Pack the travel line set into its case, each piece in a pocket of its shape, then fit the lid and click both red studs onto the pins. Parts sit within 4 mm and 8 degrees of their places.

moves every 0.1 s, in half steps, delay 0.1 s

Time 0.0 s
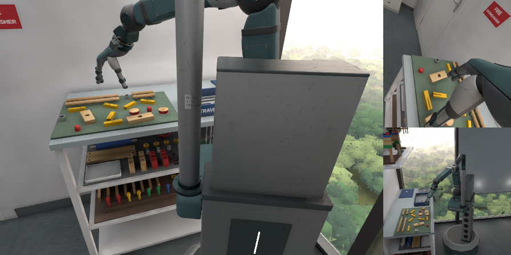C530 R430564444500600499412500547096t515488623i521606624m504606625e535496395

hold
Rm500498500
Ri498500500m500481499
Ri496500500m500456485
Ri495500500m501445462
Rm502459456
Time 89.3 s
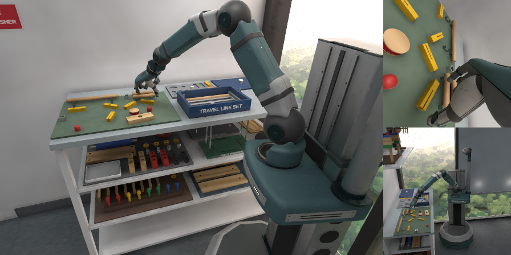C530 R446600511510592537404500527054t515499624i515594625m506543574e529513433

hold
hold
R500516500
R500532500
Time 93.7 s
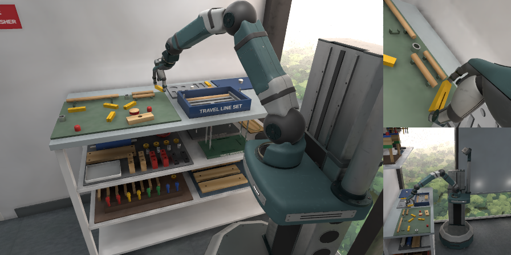C530 R463595525497600498443500582046t515504624i515587625m506545564e534513438

R579500578503516499500
R579500578501516498500
R579500578501516498500
R580500576501514498500
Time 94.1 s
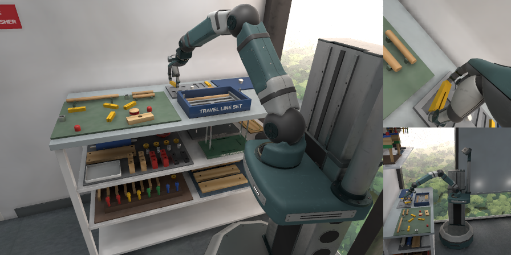C530 R479595542498600499453500588046t515504624i515587625m506545563e538515445

R580500576501514498500
R580500576501514498500
R578500575503514499500
R578500575503512499500
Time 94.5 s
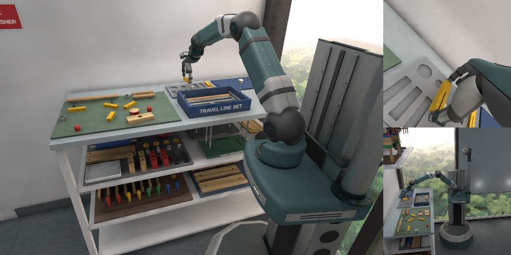C530 R496595559499600499463501593046t515504624i515587625m506545563e542520453

R578504575501512498500
R575512572501512498500
R565522563503510499500
R540536537
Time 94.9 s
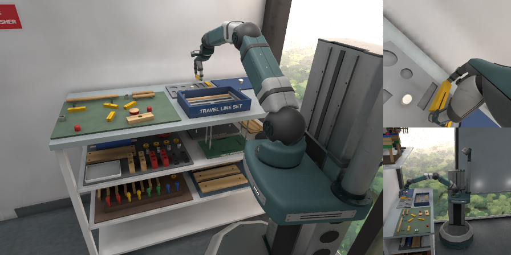C530 R512597574501600499472501596046t515504624i515587625m506545563e547529463

R516544514500502500500
R504538501
R503526499
R501512498502500501500
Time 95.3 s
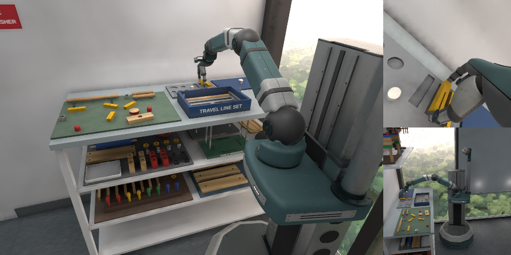C530 R515605578501600499474501596046t515504624i515587625m506545563e548535467

hold
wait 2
R500502500
R500504500
R500506500
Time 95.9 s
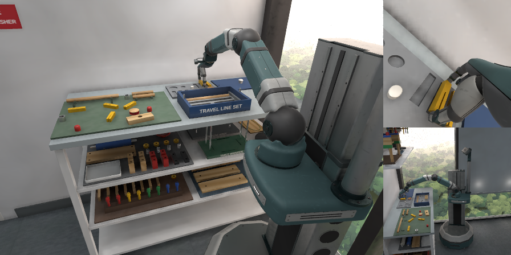C530 R515606578501600500474500596046t515504624i515587625m506545563e548535467

R500506500
R500504500
R502502501
hold
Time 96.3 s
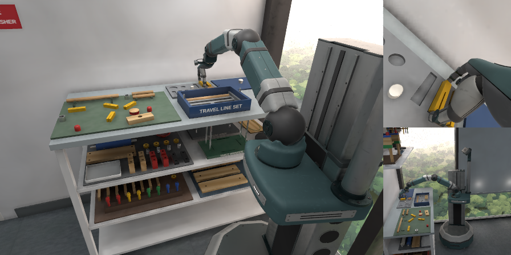C530 R515607578501600500474500596046t515504624i515587625m506545563e548535467

hold
hold
R501500498
Rt501506500i500494500
Rt500502500i500498500
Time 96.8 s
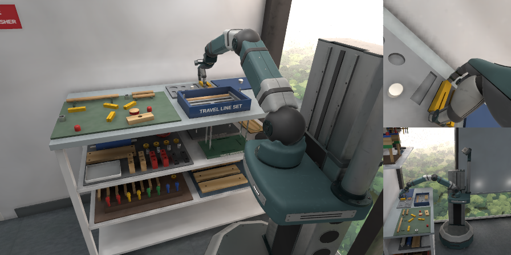C530 R515608578501600500474500596046t515504624i515587625m506545563e548535467

Rt500499500i500501500
Rt500497500i500503500
Rt500497500i500503500
hold
R500498500t499500500i500502500m500499504
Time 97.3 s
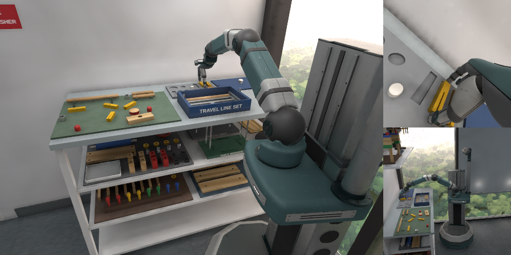C530 R515608578501600500474500596051t515502624i515590625m506545563e548535467

R500486500t500501500m500498507
R500472500m500498507
R500462500m500500506
R500460500m500500504
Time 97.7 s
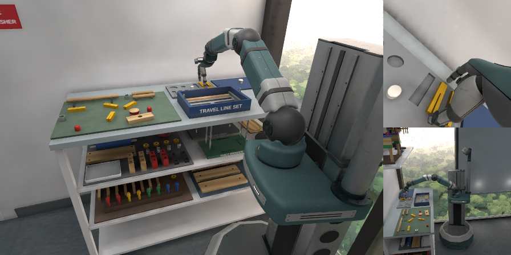C530 R515605578501600500474500596050t515502624i515591625m506543570e548534467

R501474498
hold
R500500500m500500501
hold
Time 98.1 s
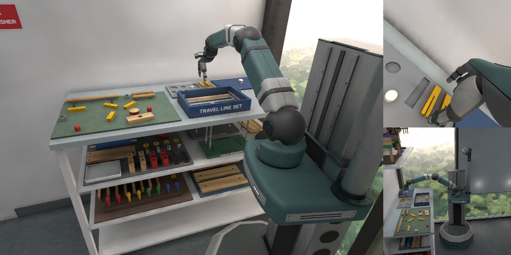C530 R515599577501600500474500596050t515502624i515591625m506543573e548533466

R497498497t500497500i500503500
R475492481502496501500
R449486463504490501500
R430486451506488502500
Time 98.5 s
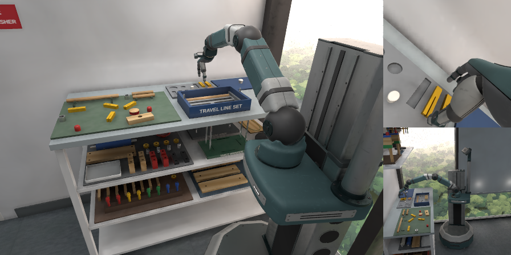C530 R513599576501600501472500596053t515500624i515594625m506543574e548531465

R418494442508486503500
R413498438508484503500
R411498438508484503500
R411500438505484504500
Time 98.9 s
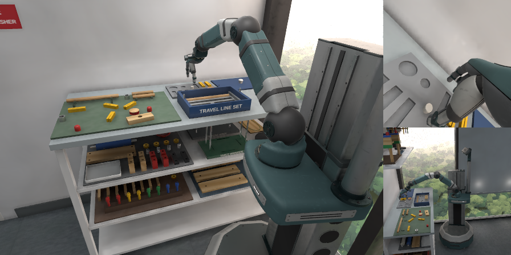C530 R497597564499600506462494592054t515499624i515594625m506543574e543523456

R412502436505484504500
R412500436505484504500
R411498438507482504500
R411500438507482504500
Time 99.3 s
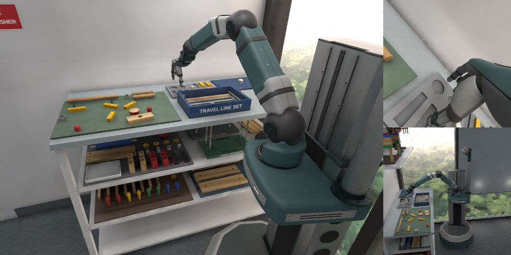C530 R478597551495599510451489587054t515499624i515594625m506543574e538519449

R412502436505484504500
R410500435505484504500
R409500437505484504500
R411500438504484506500
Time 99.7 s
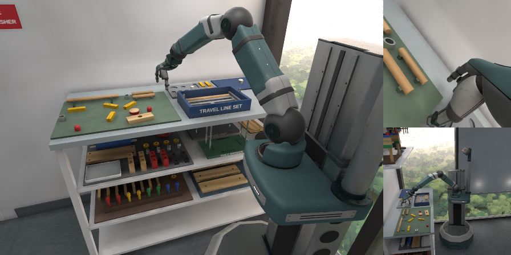C530 R459597538490599514441483579054t515499624i515594625m506543574e533517444

R412500436504484506500
R412500436506482506500
R412500436506482506500
R411500438504484506500
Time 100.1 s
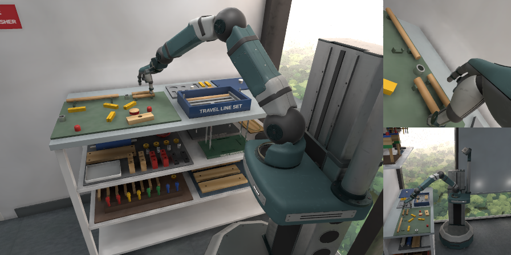C530 R440597524485597517432477570054t515499624i515594625m506543574e526518439

R411500438504484506500
R415500439504484506500
R421500441504486506500
R436500453502490505500
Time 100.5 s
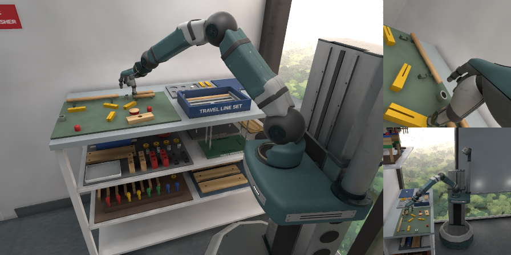C530 R421597511479596518425472560054t515499624i515594625m506543574e519521436

R453500465502492505500
R473498480
hold
hold
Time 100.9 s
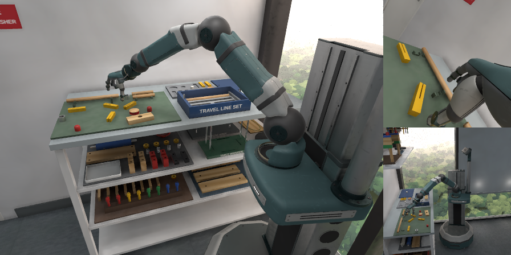C530 R411596504475595518422469555054t515499624i515594625m506543574e515523434

hold
R501524498
R503544497
R511540493
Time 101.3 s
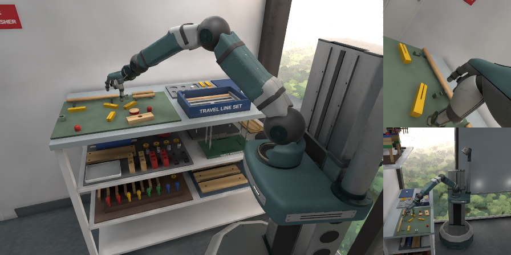C530 R410598503475595518422469555054t515499624i515594625m506543574e515523434

R522520486
R532506481
R538502481
R541500486498502499500
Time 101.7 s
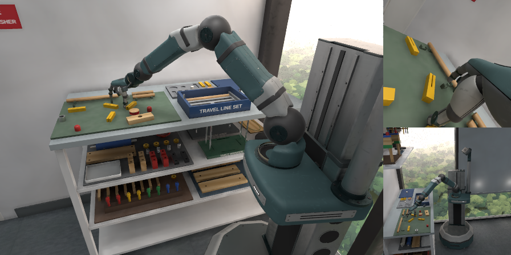C530 R415604501475595518422469555054t515499624i515594625m506543574e516522433

R543500492498504499500
R545500499500504500500
R543498504500504500500
R533486507500504500500
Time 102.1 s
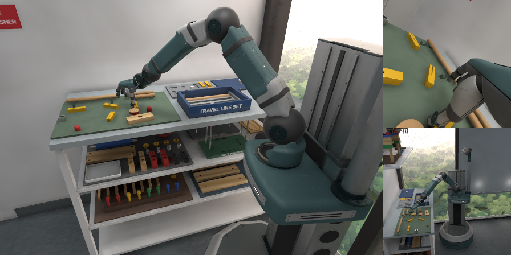C530 R424604499475595519424469557054t515499624i515594625m506543574e521516431

R523474508499504497500
R521472507487508494500
R521478507477514492500
R522492510472518490500
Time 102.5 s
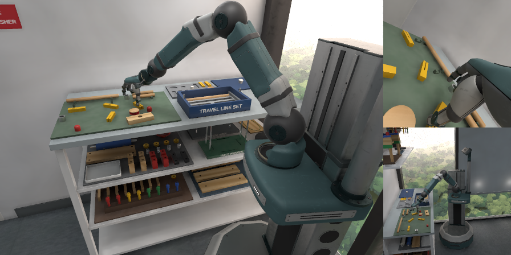C530 R430600500477596516426472561054t515499624i515594625m506543574e526513430

R524502510470518488500
R525508508472520488500
R525506508474520489500
R515504505484512492500
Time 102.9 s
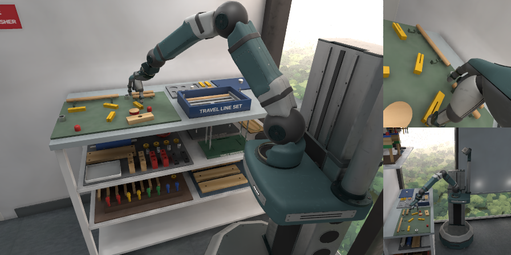C530 R435600501486599498434492575054t515499624i515594625m506543574e526514432

R506502502
hold
hold
R497516497
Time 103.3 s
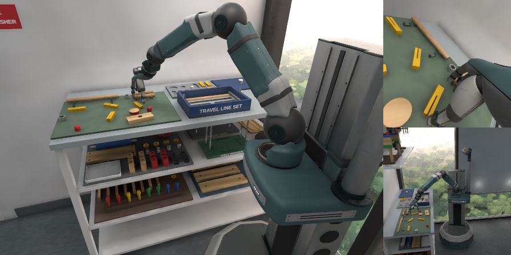C530 R438600501489599491438500578054t515499624i515594625m506543574e526514433

R496532494500498500500
R495536496
R499530497
R501516498
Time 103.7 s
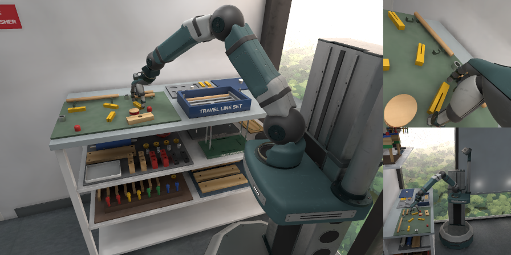C530 R437606501489599491437500578054t515499624i515594625m506543574e524516434

hold
hold
Rt500506500i500495500
hold
Rt500506500i500495500
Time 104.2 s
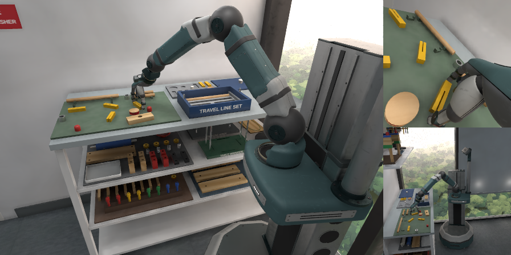C530 R437608500489599491437500578050t515502624i515591625m506543574e524516434

Rt500506500i500495500
Rt500502500i500499500
Rt500505500i500495500m500500498
Rt500506500m500500497
Ri500494500m500500497
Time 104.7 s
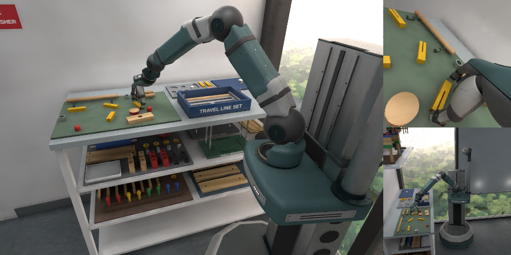C530 R437608501489599491437500578046t515505624i515589625m506543573e524516434

Rt500507500i500494500m500500497
Rm500500497
Rm500500497
R500498500m500500497
R500488500
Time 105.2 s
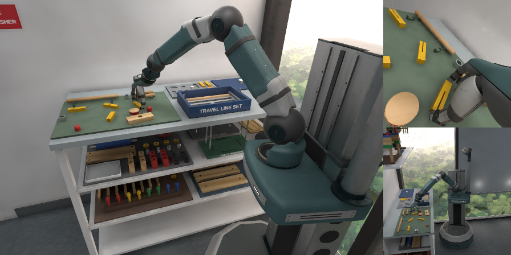C530 R437608501489599491437500578045t515506624i515589625m506543569e524516434

R500476500
R500464500
R500462500
R500474500
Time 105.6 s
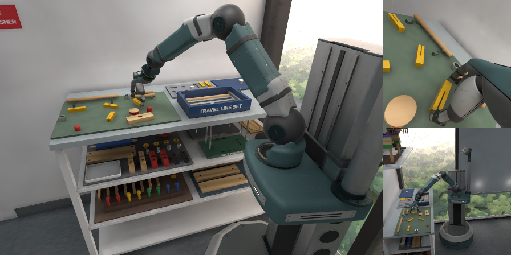C530 R437603501489599491437500578045t515506624i515589625m507543567e525515433

hold
hold
hold
R521486520500504500500t501509500i501492500m500501499
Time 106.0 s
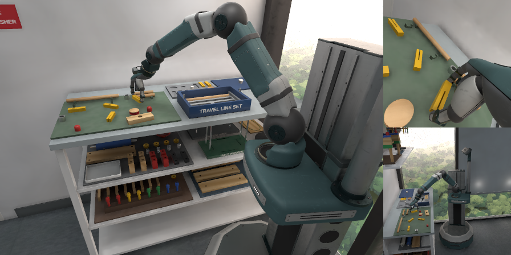C530 R437600501489599491437500578045t515506624i515589625m507543567e526514432

R540472543503508499500i501491500m500501498
R559476563503510497500m500501498
R568488572501512496500m500501498
R575496578501514496500
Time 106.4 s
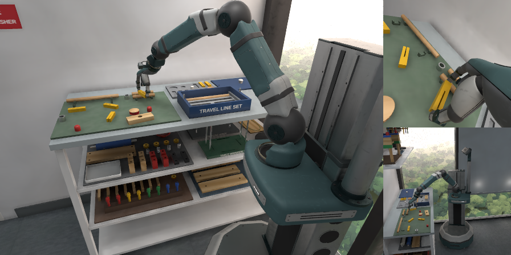C530 R445596509489599493441500581045t515506624i515588625m507544565e529513434

R576498581503514497500
R576500581503512497500
R578502580502512494500
R578500580501512496500
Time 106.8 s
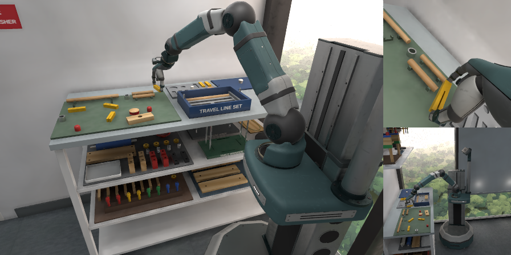C530 R460595526491599495450500586046t515506624i515588625m506545564e534514439

R578498582503512497500
R578500582503512497500
R576500579501512496500
R576500579501512496500
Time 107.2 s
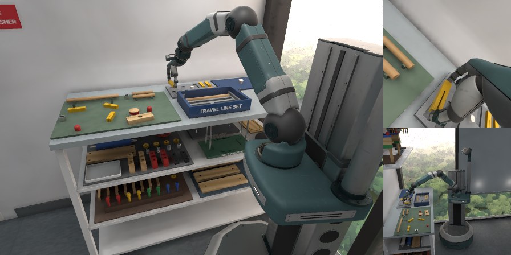C530 R477595543494600497458500591046t515506624i515588625m506545564e538517447

R578500580501512496500
R578500580501510496500
R576502579503510497500
R573510576503508497500
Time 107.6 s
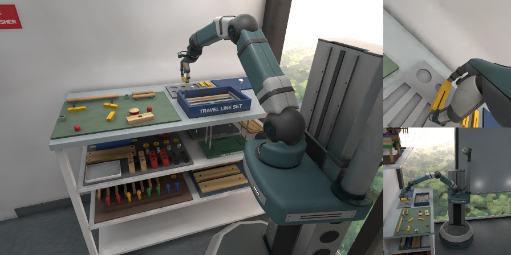C530 R493595561497600498466501594046t515506624i515588625m506545564e542524456

R566522567501508496500
R541536541
R516542516
R503536503
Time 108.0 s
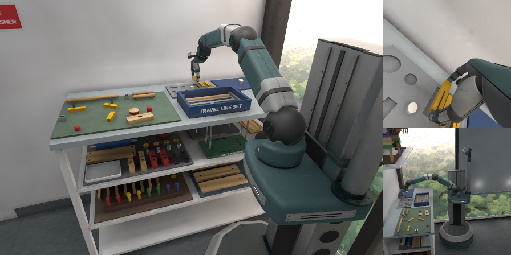C530 R506600574499600499471501596046t515506624i515588625m506545564e545533465

R502528501
R502514501
hold
hold
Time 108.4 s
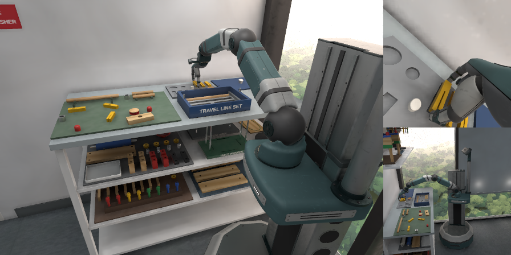C530 R506606575499600499471501596046t515506624i515588625m506545564e545534466

R501500498
R501500498500500500500
hold
R500500500
R498502499
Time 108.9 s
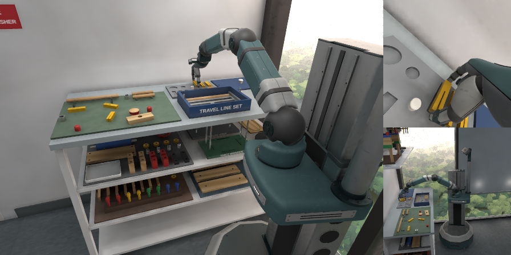C530 R506606574499600499471501596046t515506624i515588625m506545564e545534466

R498504499
R500506500
R500506500
R498504499
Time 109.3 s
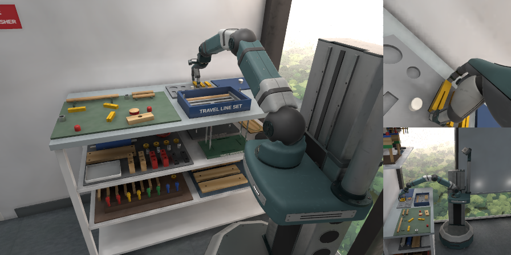C530 R506607574499600499471501596046t515506624i515588625m506545564e545534466

hold
hold
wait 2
R498500499t500507500i500494500m500500499
Rt500502500i500498500
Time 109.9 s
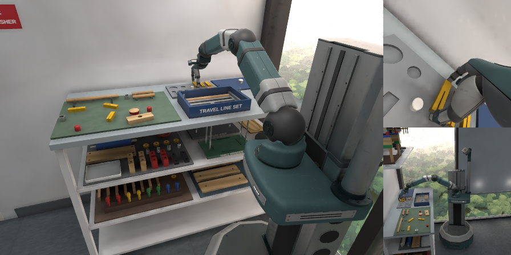C530 R506607574499600499471501596046t515506624i515588625m506545564e544535466

Rt500499500i500501500m500500501
Rt500497500i500503500m500500501
Rt500496500i500504500
hold
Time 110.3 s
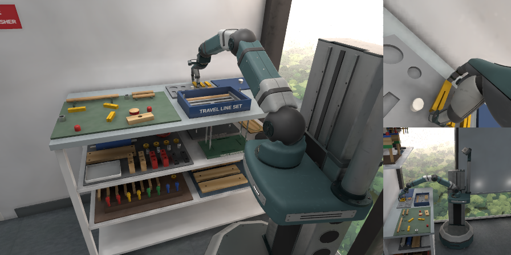C530 R506607574499600499471501596048t515504624i515590625m506545564e544535466

Rm500499503
Ri500500501m500499506
R500498500i500499500m500499507
R500486500t500501500i500499500m500500506
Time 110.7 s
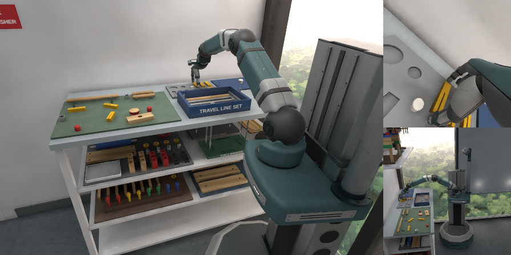C530 R506607574499600499471501596052t515501624i515593625m506544567e544535466

R500474500m500500504
R501462498
R501458498
R500474500m500500501
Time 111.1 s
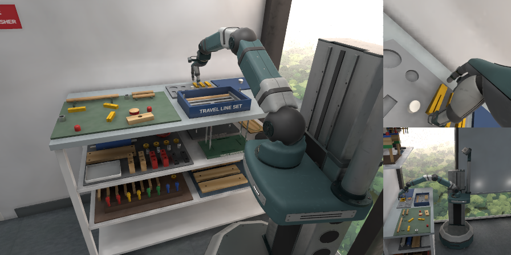C530 R506602574499600499471500596051t515502624i515592625m506544573e545533465

R500492500
R500500500
hold
R495498496t500497500i500502500
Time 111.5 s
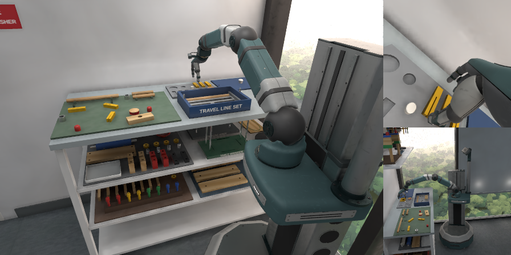C530 R506599574499600499471500596051t515502624i515592625m506544574e545533465

R475494481500494500500
R451486464501488498500
R433488449501482496500
R421496441501480496500
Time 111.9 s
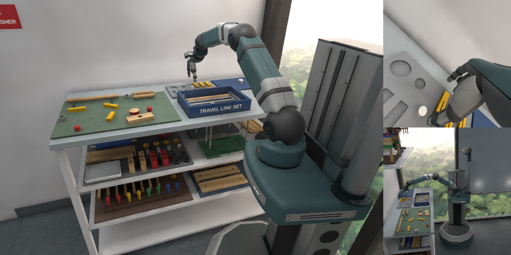C530 R499597569500600500466500594054t515499624i515594625m506544574e543530462

R414498437503478497500
R415498435503478497500
R415500435501478496500
R412500436501478496500
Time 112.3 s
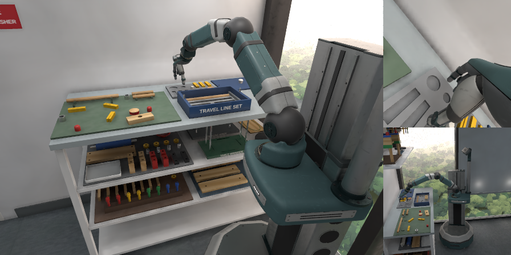C530 R481597555503600502450500587054t515499624i515594625m506544574e537525455

R412500436503478497500
R413498434503478497500
R415498435501478496500
R413500434501478496500
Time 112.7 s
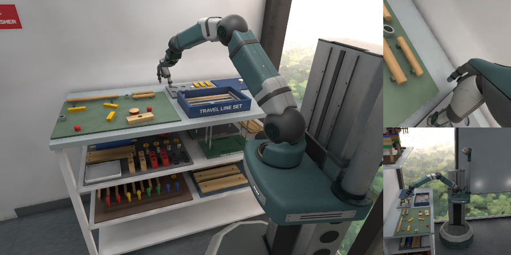C530 R463597542505600504436499577054t515499624i515594625m506544574e531523450

R413502434503476497500
R415500435503476497500
R415500435503478499500
R413500434503478499500
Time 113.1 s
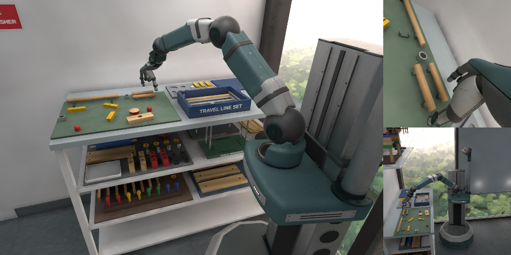C530 R444597528506600508424500564054t515499624i515594625m506544574e524523445

R413500434503478499500
R415500435503478499500
R415500435503478499500
R415500435504478499500
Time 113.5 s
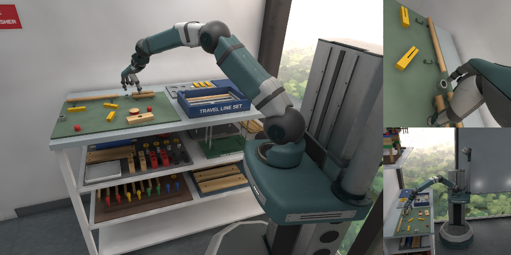C530 R426597514507599511414500551054t515499624i515594625m506544574e517526441

R418504436504478499500
R425508441503480499500
R440514454503486499500
R458518469502490501500
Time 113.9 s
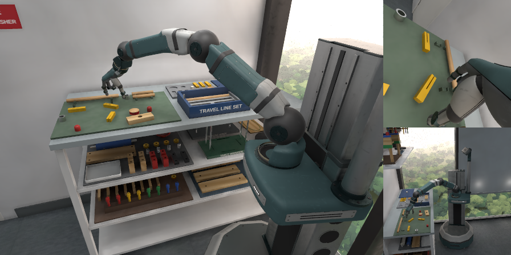C530 R409598501506599515407500537054t515499624i515594625m506544574e508533438

R479512482
hold
hold
hold
R501518498
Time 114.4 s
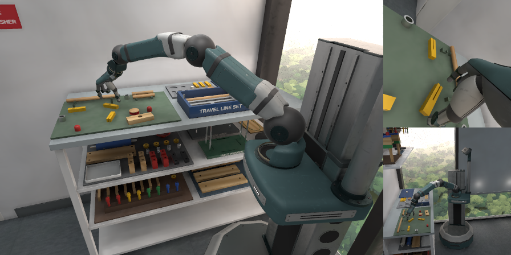C530 R405600498505599516406500534054t515499624i515594625m506544574e505536437

R501534498
R500536500
R500528500
R500514500
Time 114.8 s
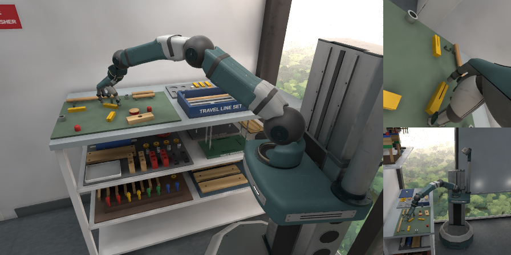C530 R405606498505599516406500534054t515499624i515594625m506544574e504537437

hold
hold
R500500500t500507500i500494500
hold
Rt500507500i500494500
